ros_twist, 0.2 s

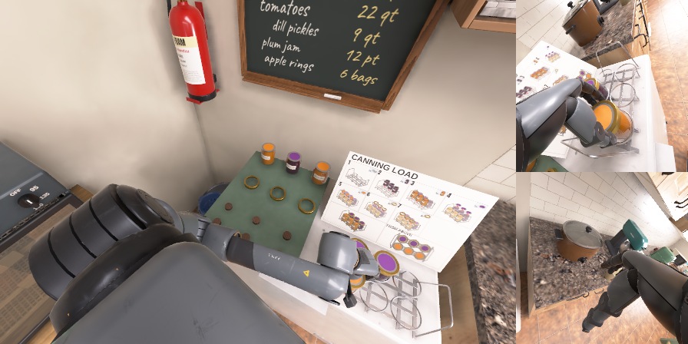R 430 -500 443, 2 -1 -100, 82 -57 2, 96, tips 17 -13 122, 29 106 123, 6 107 125, -18 107 121. L 405 -61 116, 0 0 -100, -75 66 0, 65, tips 17 -6 124, 27 -87 125, 6 -88 124, -14 -43 56. Base. Camera 110 50 740, 50 43 -75, 65 -76 0

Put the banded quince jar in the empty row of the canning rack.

right_twist: {linear: {x: 0.000, y: 0.000, z: 0.000}, angular: {x: 0.00, y: 0.00, z: 0.00}}
right_gripper: {position: 0.096}
right_thumb: {thumb_x: 0.000, thumb_y: 0.000, thumb_z: 0.000}
right_index: {index_x: 0.000, index_y: 0.000, index_z: 0.000}
right_middle: {middle_x: 0.000, middle_y: 0.000, middle_z: 0.000}
right_ring: {ring_x: 0.000, ring_y: 0.000, ring_z: 0.000}
left_twist: {linear: {x: -0.002, y: 0.002, z: -0.042}, angular: {x: 0.00, y: 0.00, z: 0.00}}
left_gripper: {position: 0.050}
left_thumb: {thumb_x: 0.000, thumb_y: 0.000, thumb_z: 0.000}
left_index: {index_x: 0.000, index_y: 0.000, index_z: 0.000}
left_middle: {middle_x: 0.000, middle_y: 0.000, middle_z: 0.000}
left_ring: {ring_x: 0.000, ring_y: 0.000, ring_z: 0.000}
cmd_vel: {linear: {x: 0.000, y: 0.000}, angular: {z: 0.00}}
